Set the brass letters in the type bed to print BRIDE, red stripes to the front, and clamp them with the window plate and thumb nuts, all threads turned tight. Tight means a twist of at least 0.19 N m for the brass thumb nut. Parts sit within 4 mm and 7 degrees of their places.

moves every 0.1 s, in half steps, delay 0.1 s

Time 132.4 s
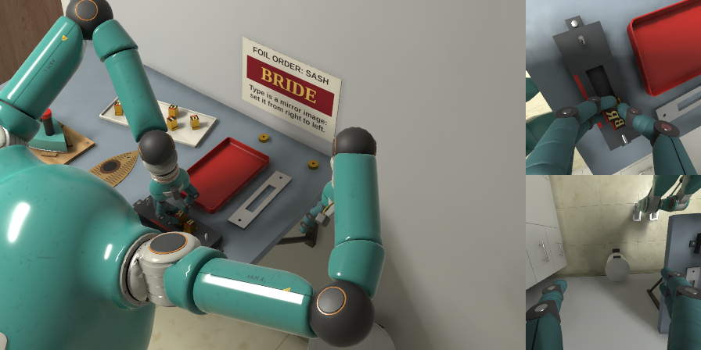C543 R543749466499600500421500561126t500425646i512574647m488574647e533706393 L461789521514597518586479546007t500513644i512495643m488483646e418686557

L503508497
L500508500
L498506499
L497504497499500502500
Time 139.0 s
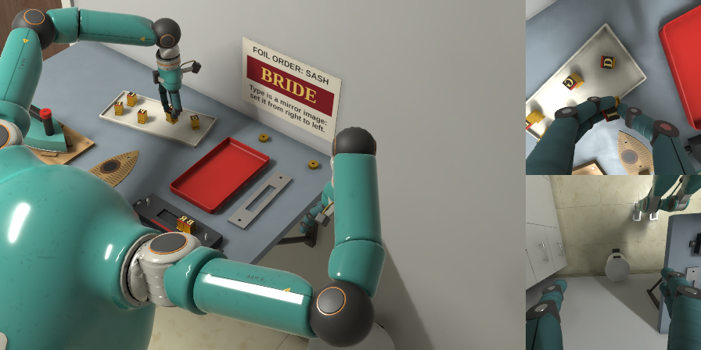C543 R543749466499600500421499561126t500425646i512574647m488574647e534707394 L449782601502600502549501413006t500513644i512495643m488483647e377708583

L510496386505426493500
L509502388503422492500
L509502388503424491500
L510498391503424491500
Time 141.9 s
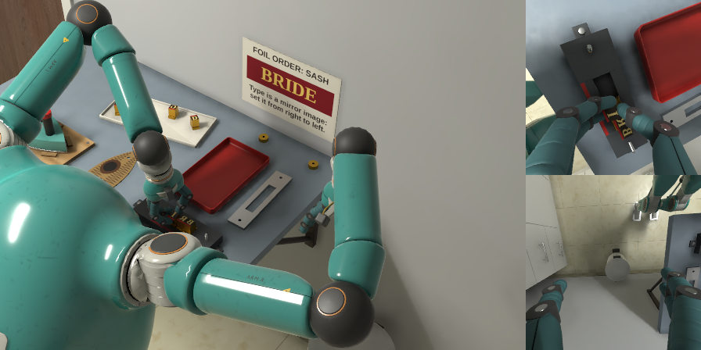C543 R543749466499600500421499561126t500425646i512574647m488574647e533706393 L457791523509599513587486548006t500513644i512496643m488484647e414695566

L506504507477500517500
L509506505478500513500
L509506505483500513500
L508506503488500509500
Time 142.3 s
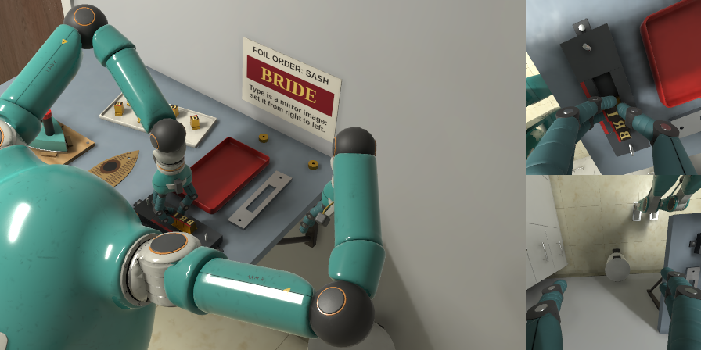C543 R543749466499600500421500561126t500425646i512574647m488574647e533706394 L458792524499600499587502548006t500513644i512496643m488484647e411701571

L506504500
hold
hold
L500502500503500499500t500493497m500514494
L497500501t500498500i500501500m500505499
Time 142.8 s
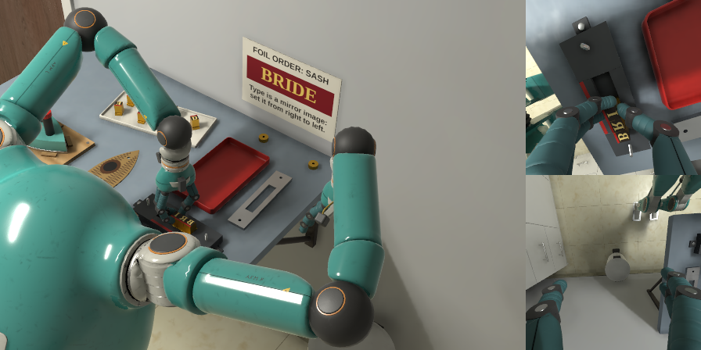C543 R543749466499600500421500561126t500425646i512574647m488574647e533706394 L458793525498600497587504548006t500513644i512496643m488484647e411702571

Lt500501500i500499500m500499500
L499500502t500502500i500497500m500498500
L499498502t500503500i500496500m500497500
L499492502t500504500i500495501m500496500
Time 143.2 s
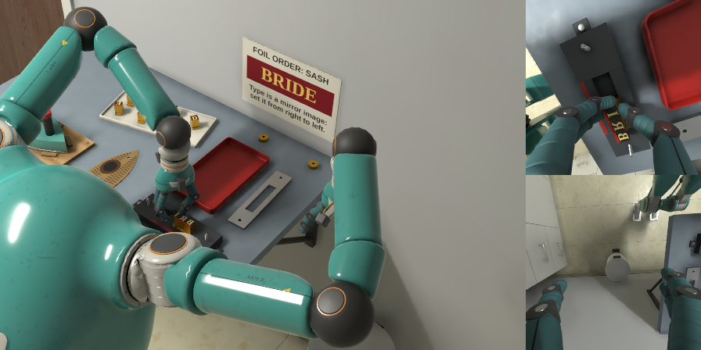C543 R543749466499600500421499561126t500425646i512574647m488574647e533706393 L458792525498600498587503548010t500515645i512494643m488481647e410701571

L500478500t500504500i500490502
L501468504500502500500t500503500i500490502m500500499
L500466528500508500500t500502500i500491502e473480505
L502472558498518499500
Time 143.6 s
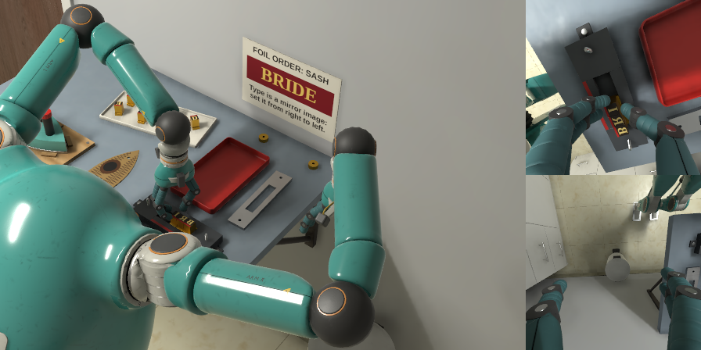C543 R543749466499600500421499561126t500425646i512574647m488574647e533706393 L458786527498600498589503546021t500520645i512483645m488479646e407698572

L505482591498544499500i500497501
L507492613498572499500t500501501
L508498618498588499500e450562539
L506500613499594497500e451582540
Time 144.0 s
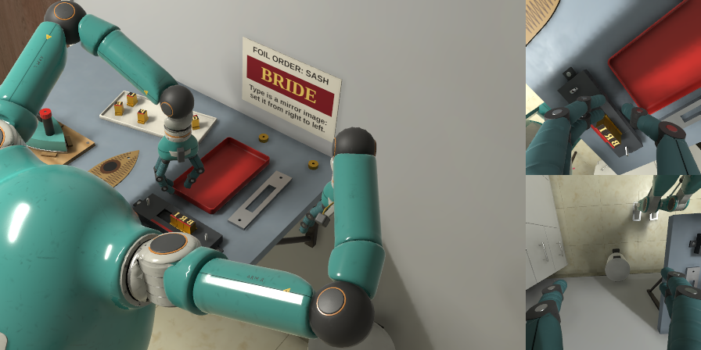C543 R543749466499600500421499561126t500425646i512574647m488574647e533706393 L460784550497600498600503501024t500521646i512481646m488480646e396706579

L504502610499592497500e462570529
L505500608499592496500
L506500605499592496500
L506498605499592496500
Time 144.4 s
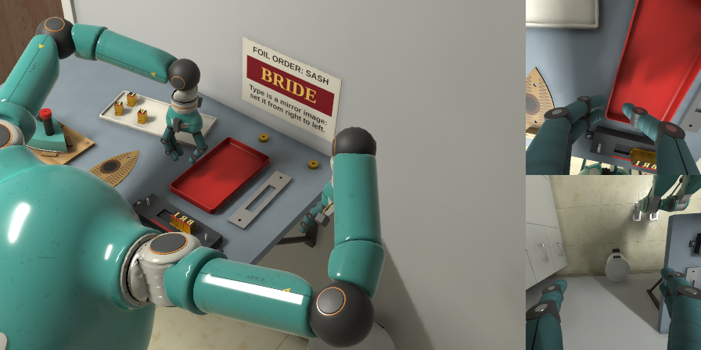C543 R543749466499600500421499561126t500425646i512574647m488574647e533706394 L460784574497600499578501437024t500521646i512481646m488480646e389717583

L506500606499590496500
L506502606501590496500
L506502605501588496500
L506502606501578496500
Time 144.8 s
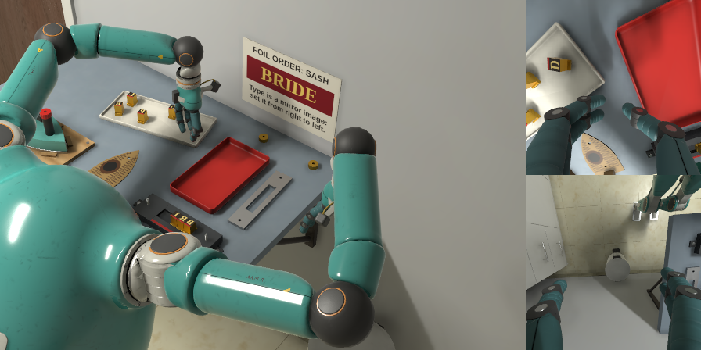C543 R543749466500600500421500561126t500425646i512574647m488574647e533706394 L461784594498600500531500405024t500521646i512481646m488480646e389721584

L506508606501560496500
L504518587501538496500
L504526553
L503522522
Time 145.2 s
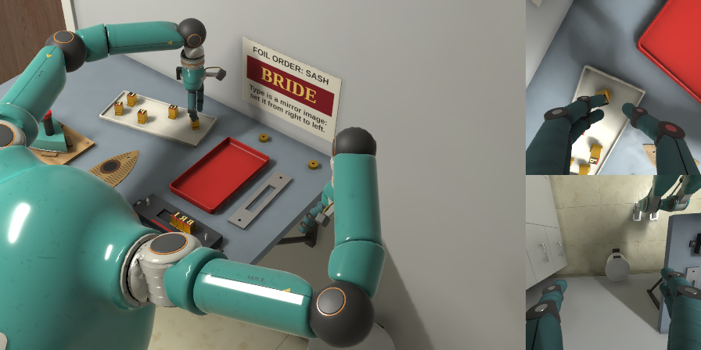C543 R543749466499600500421500561126t500425646i512574647m488574647e533706394 L462787615500600500493500400024t500521646i512481646m488480646e395726583

L502512507502502501500
hold
hold
hold
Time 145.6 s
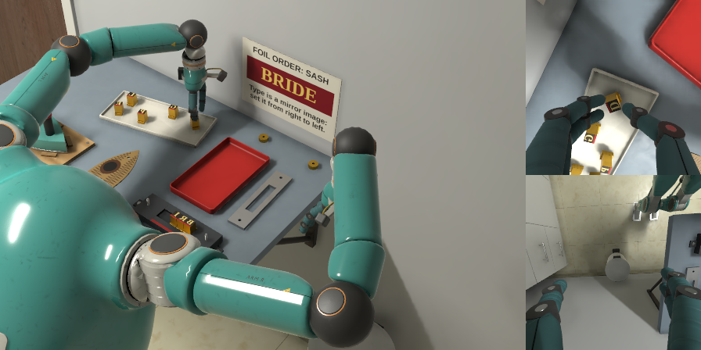C543 R543749466499600500421500561126t500425646i512574647m488574647e533706394 L462789616500600500492500400024t500521646i512481646m488480646e396727583

L500514500500498500500
L500526500t500496499i500503500m500503500e501504498
L500530500i500504500m500504500
L500524500t500496500
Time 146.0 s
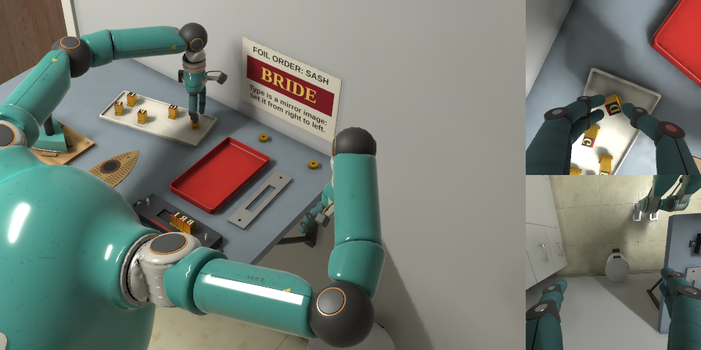C543 R543749466499600500421500561126t500425646i512574647m488574647e533706393 L462792616500600500493500400021t500519645i512482646m488481646e396727583

L499518497t500497499
Lt500492497i500505498m500505498
Lt500490496i500506498m500507498
Lt500490496i500506497m500508497
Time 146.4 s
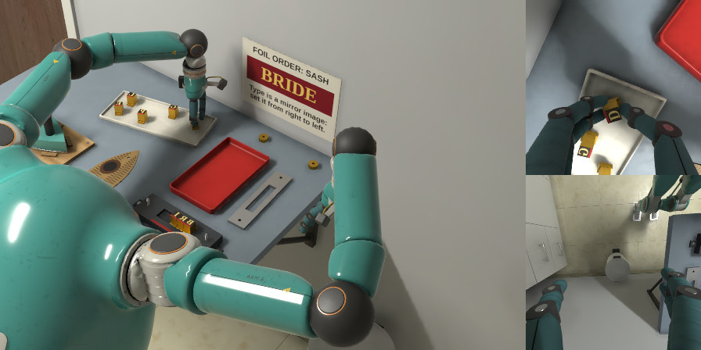C543 R543749466499600500421500561126t500425646i512574647m488574647e533706393 L462795616500600500493500400013t500515644i512487645m488483646e396729583

Lt500490496i500506498m500510496
Lm500512495
L500494500t500490496i500504499m500513495
L500486500m500514495
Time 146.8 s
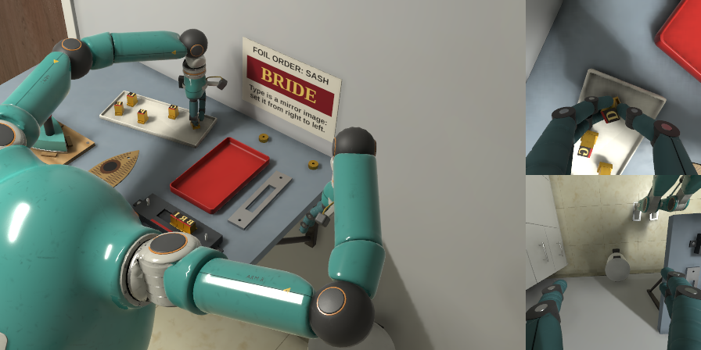C543 R543749466499600500421500561126t500425646i512574647m488574647e533706393 L462795616500600500493500400008t500513644i512493643m488483646e396728583

L500476500
L500470500
L500466500
L500470500
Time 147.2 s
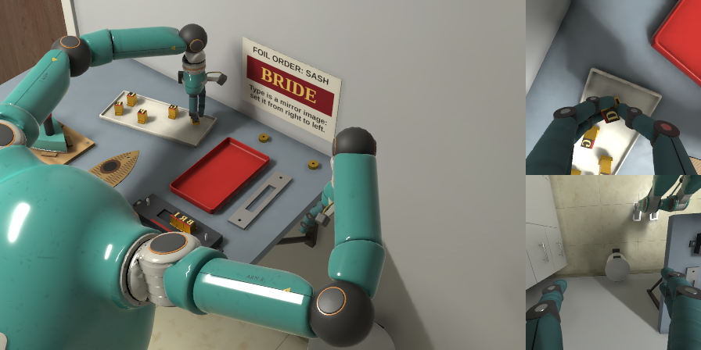C543 R543749466499600500421500561126t500425646i512574647m488574647e533706393 L462790616500600500493500400007t500512644i512494643m488483646e396726583

L500482500
L500494500
hold
hold
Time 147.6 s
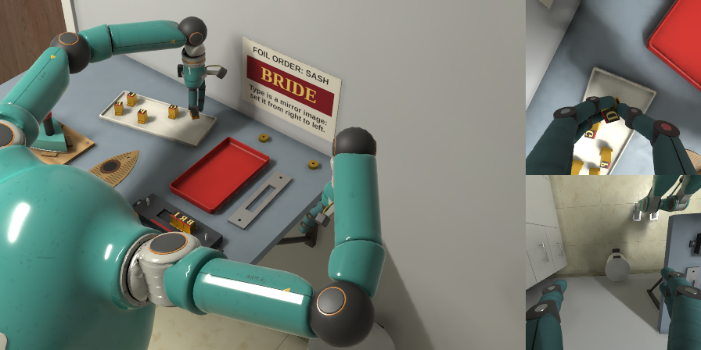C543 R543749466499600500421500561126t500425646i512574647m488574647e533706393 L462787616500600500493500400007t500512644i512494643m488483646e396725583

L498484482500496500500
L495470460501488498500
L493472427503464497500
L488484400503440497500
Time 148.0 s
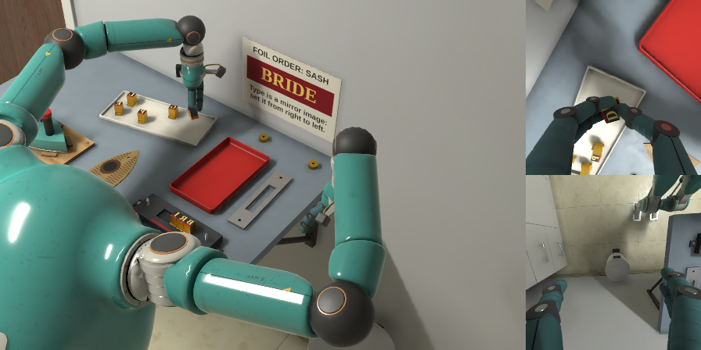C543 R543749466499600500421499561126t500425646i512574647m488574647e533706393 L462782608501600502506501400007t500512644i512494643m488483646e390721584

L486492393504424495500
L488498398503418492500
L489500402503416492500t500491497i500502500m500515495
L488500404501414492500
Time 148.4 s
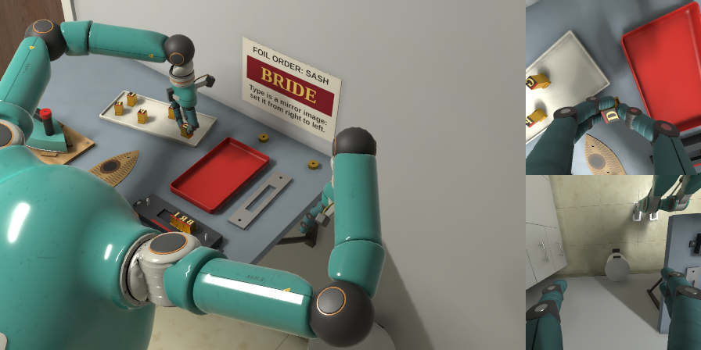C543 R543749466499600500421499561126t500425646i512574647m488574647e533706393 L459782585505600507560502420007t500512644i512494643m488483646e382717584

L488500404502414490500e497480497
L488500404500416489500t500489496i500503499m500516494e504478495
L489500407498418489500
L491498407498418487500
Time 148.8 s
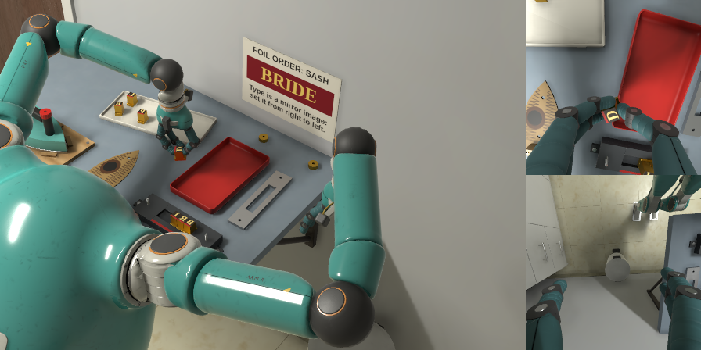C543 R543749466499600500421499561126t500425646i512574647m488574647e533706393 L457781562509599512597493478006t500513645i512495643m488483646e383713583

L489502407498420487500
L489498407499420485500
L488500398497424484500
L487504395497432486500e569486480
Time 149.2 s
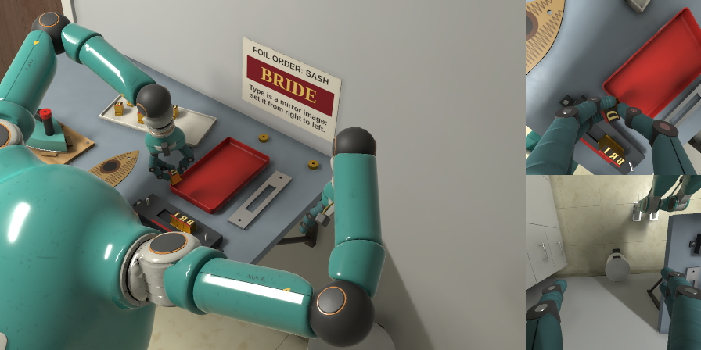C543 R543749466499600500421500561126t500425646i512574647m488574647e533706393 L454782540513598517593482533006t500513645i512495643m488483646e392711581

L489508409497454490500
L493514431498476495500
L497524463498490499500
L498532489
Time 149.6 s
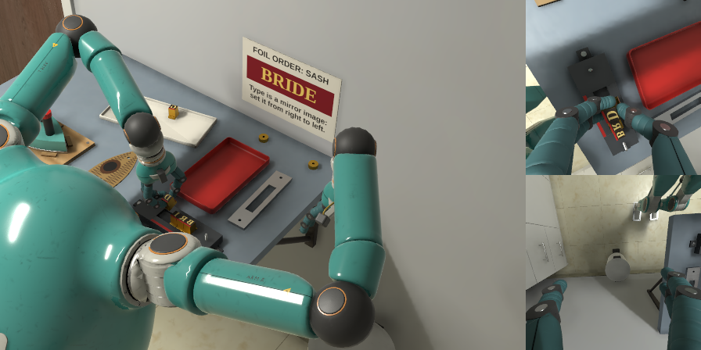C543 R543749466499600500421500561126t500425646i512574647m488574647e533706393 L453785528514597518585479548006t500512645i512495643m488483646e405711577

L500522500
hold
L500500500
hold
L500500500
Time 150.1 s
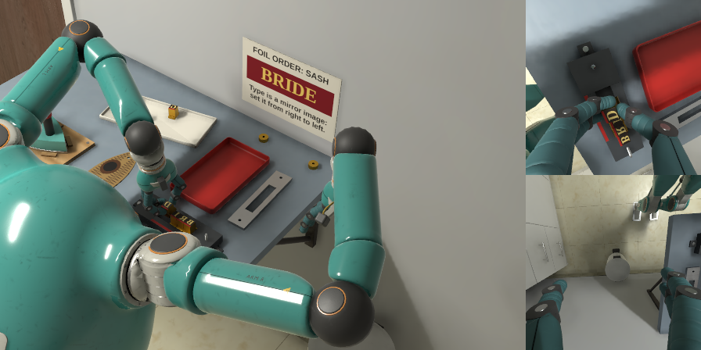C543 R543749466499600500421499561126t500425646i512574647m488574647e533706393 L453788528514597518585479548006t500512645i512495643m488483646e406713578

L501504498500502500500
L501508496500504500500
L501510496
L501510498
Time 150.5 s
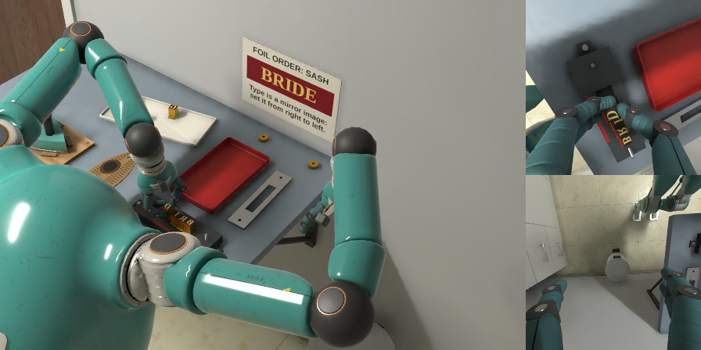C543 R543749466499600500421500561126t500425646i512574647m488574647e533706393 L453789527514597518586479547006t500512645i512495643m488483646e407714577

L501508498
L499506497
L499504497
L497502497497500503500
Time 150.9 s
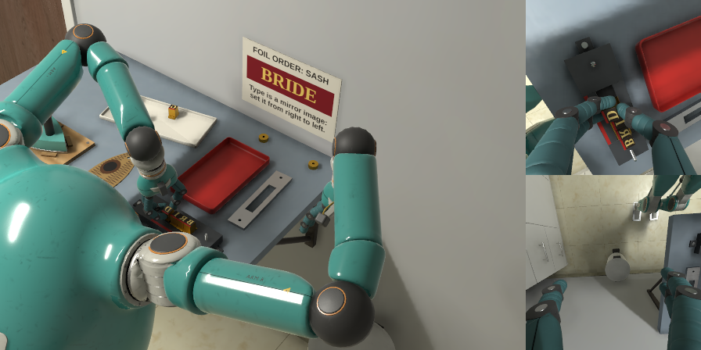C543 R543749466499600500421500561126t500425646i512574647m488574647e533706393 L453791527514597518586479547006t500512645i512495643m488483646e407716577

L498502499489500507500i500503499m500517494
L503502503480500514500
L506504507477500517500
L508506507477500515500e487510506
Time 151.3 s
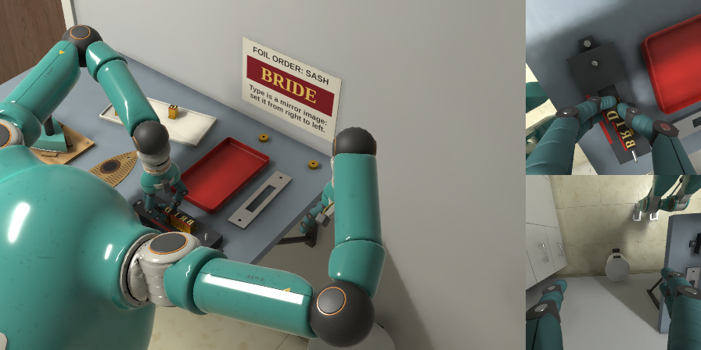C543 R543749466499600500421500561126t500425646i512574647m488574647e533706393 L454792527505600506587493548006t500513645i512496643m488483647e404718579

L507506505481500512500
L508504503489500507500
L506504502497500503500
L504504499
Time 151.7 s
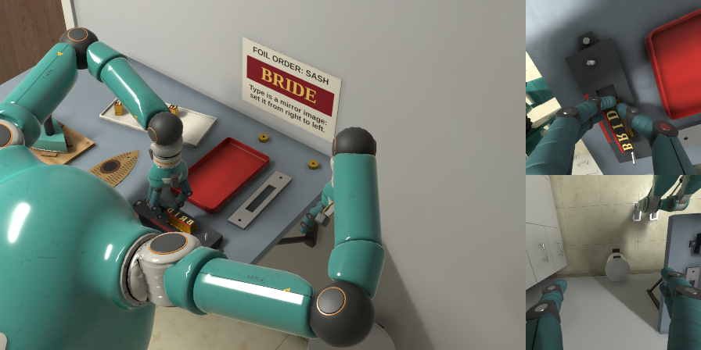C543 R543749466500600500421500561126t500425646i512574647m488574647e533706393 L455793528499600497587503549006t500513645i512496643m488483647e403720580

hold
hold
L500502500t500494498i500501499m500510496
L498502499t500499500i500501500m500501500
L498500499t500501500i500499500m500499500
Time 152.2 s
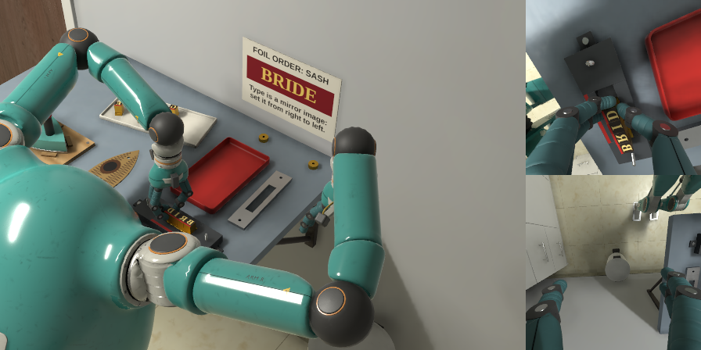C543 R543749466499600500421500561126t500425646i512574647m488574647e533706393 L455793528499600497587503549008t500513645i512495643m488482647e403720580

Lt500503500i500497500m500498500
L500498500t500504500i500496500m500497500
L500492500t500505500i500490501m500496500
L500480500t500505500i500489502
L498470506i500491502m500500499
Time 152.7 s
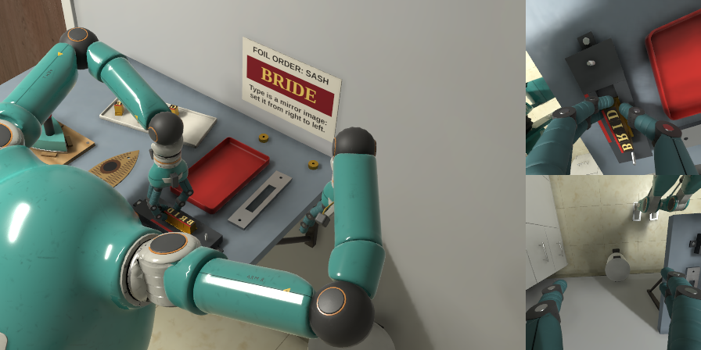C543 R543749466499600500421499561126t500425646i512574647m488574647e533706393 L454791528499600497587503549020t500519645i512487644m488478647e402719580

L489466524i500494502m500502499
L477468545500498500500m500502500
L464478574500494500500i500498501
L453488598500488500500
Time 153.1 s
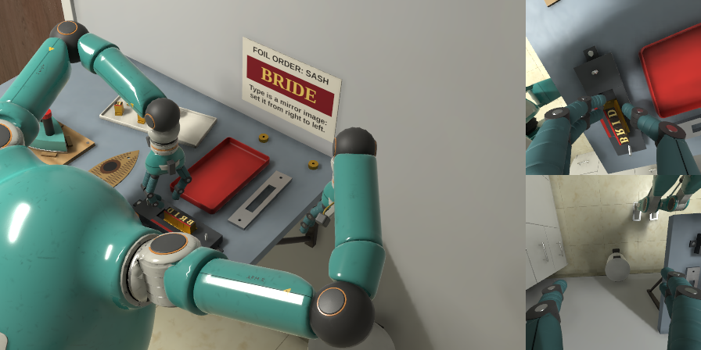C543 R543749466499600500421499561126t500425646i512574647m488574647e533706393 L450785538499600497586503550023t500521645i512481646m488480647e391715583

L449496609500484500500
L449500611502480501500e399494503
L449502609502478501500e408492496
L449500609502478501500i500499500
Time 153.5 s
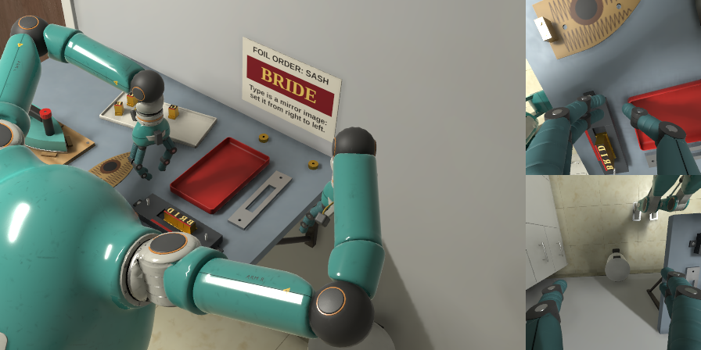C543 R543749466499600500421499561126t500425646i512574647m488574647e533706393 L440784559499600497579502561023t500521645i512481646m488480647e368715584

L449500609502478501500
L449500611503478499500
L449500611503480499500
L449500611502480501500
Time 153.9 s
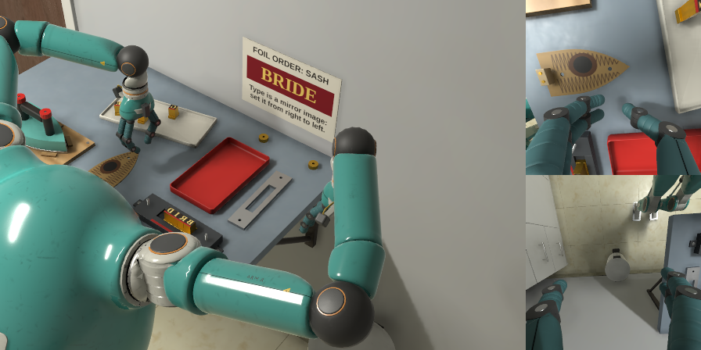C543 R543749466499600500421499561126t500425646i512574647m488574647e533706393 L428784583500600498568502573024t500521645i512480646m488480647e354715581

L449502611502478501500
L449502609504478499500e479496492
L449500611504480499500
L449500609503482499500
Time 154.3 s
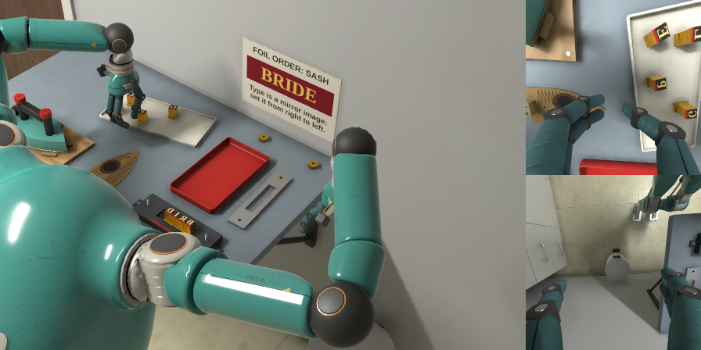C543 R543749466500600500421499561126t500425646i512574647m488574647e533706393 L417784608500600499556501583024t500521645i512480646m488480647e349715580

L453508600502488501500
L460514586502494501500
L475522557502496501500
L487526529
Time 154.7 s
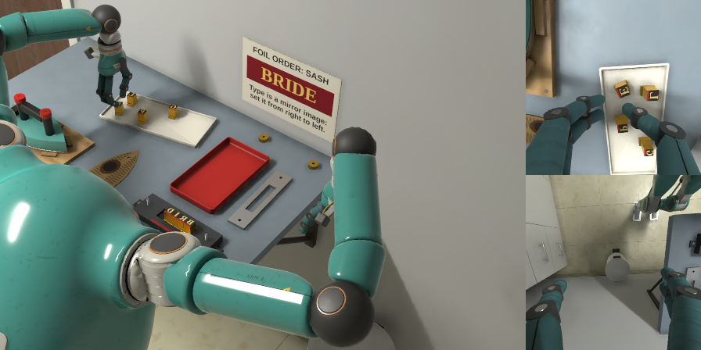C543 R543749466499600500421500561126t500425646i512574647m488574647e533706393 L406787629500600499549501587024t500521645i512480646m488480647e351719581

L496516511
L499506502
hold
hold
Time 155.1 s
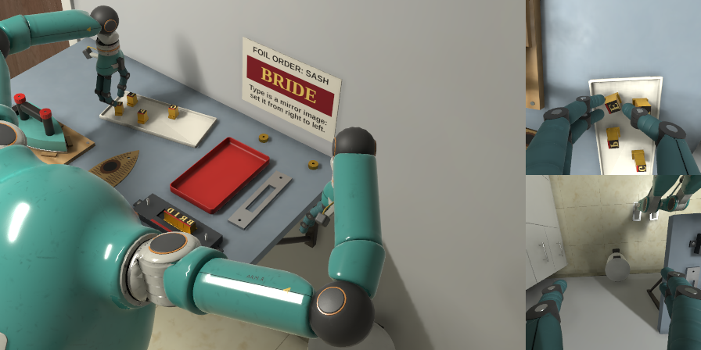C543 R543749466499600500421500561126t500425646i512574647m488574647e533706393 L406789630500600500548500587024t500521645i512480646m488480647e351720582

L500514500
L500526500t500496500i500504500m500505500
L502528501t500498499i500501499m500503499
L502522501501498498500t500493498i500505499m500506498
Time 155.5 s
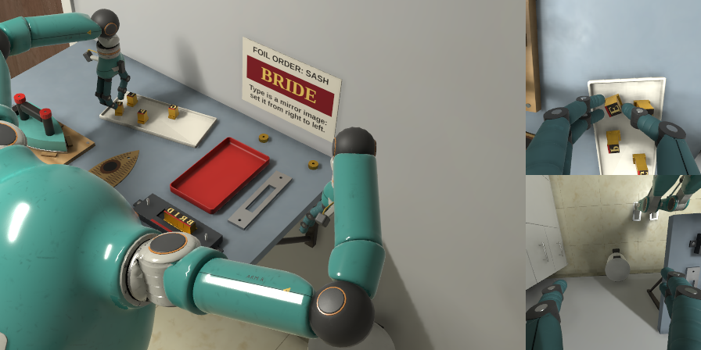C543 R543749466499600500421500561126t500425646i512574647m488574647e533706393 L406793630500600500548500587019t500519645i512482646m488482647e351721582

L500514500t500499500i500501500m500502499
L498504499500500500500t500495499i500504499m500505499
Lt500490497i500507498m500509498
Lt500487495i500509497m500510497
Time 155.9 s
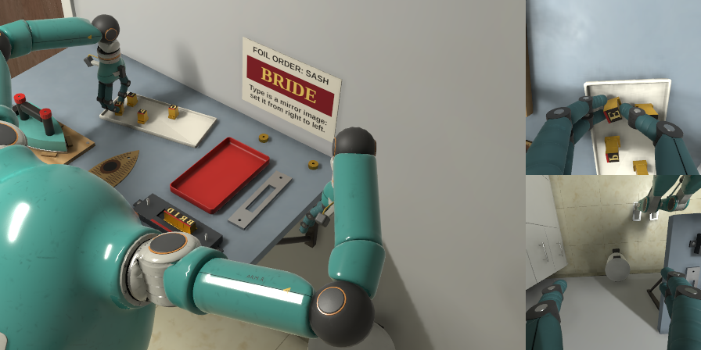C543 R543749466499600500421499561126t500425646i512574647m488574647e533706393 L406795630500600500548500588013t500516644i512486645m488484646e351722582

Lt500489495m500510496
L500498500t500489495i500505498m500513495
L500492500t500490496i500503499m500514495
L500482500i500502500
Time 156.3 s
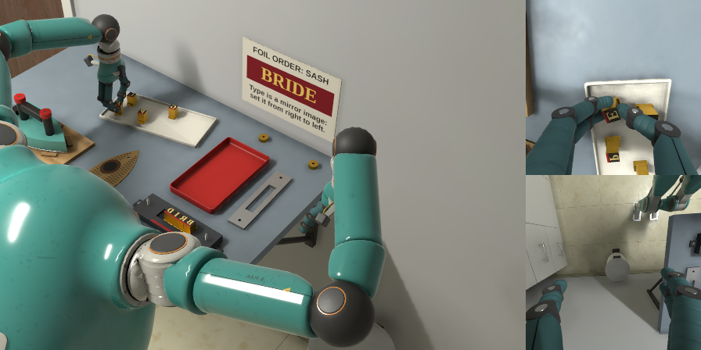C543 R543749466499600500421500561126t500425646i512574647m488574647e533706393 L406795630500600500548500588008t500513643i512493642m488483646e351722582

L502470501m500515495
L500466500
L500468500
L500476500
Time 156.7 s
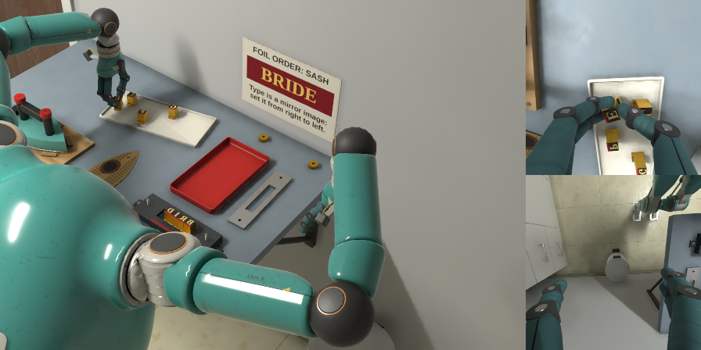C543 R543749466499600500421500561126t500425646i512574647m488574647e533706393 L406788630500600500548500588007t500513644i512494643m488483647e351720581

L500488500t500490496i500502499m500516494
hold
hold
L508484484
